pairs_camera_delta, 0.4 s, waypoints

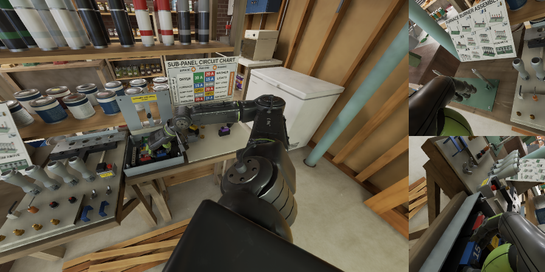R -193 72 609, -11 53 84, -95 20 -25, 34, tips 15 23 124, 24 72 125, 6 72 125, -10 42 56, -22 42 51. L -550 122 181, 0 77 64, 88 31 -37, 96, tips 15 12 123, 21 -106 124, 4 -106 125, -13 -107 122, -28 -104 102. Base. Head -61 40. Camera 1356, 0 -77 -64

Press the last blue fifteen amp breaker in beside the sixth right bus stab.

R: position x=+0 y=+8 z=+6 rotation rx=+0.1 ry=+0.0 rz=+0.0 grip=-14 thumb thumb_x=+3 thumb_y=+30 thumb_z=-10 index index_x=-2 index_y=-16 index_z=-4 middle middle_x=-1 middle_y=-15 middle_z=-5 ring ring_x=+0 ring_y=+0 ring_z=+0 little little_x=+1 little_y=+0 little_z=+0 | L: position x=+0 y=+0 z=+0 rotation rx=+0.1 ry=+0.0 rz=+0.0 | base forward=+0 left=+0 turn_left=+0.0 | head pan=+0.2 tilt=+0.0
